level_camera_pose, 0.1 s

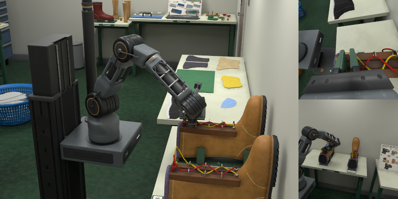R 168 619 1415, 8 58 81, 100 0 -10, 12. Base. Camera 799, 0 36 93, 100 0 0
R542655604508558581600500490012 B500500500

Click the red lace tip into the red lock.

R542657604508558581600499491012
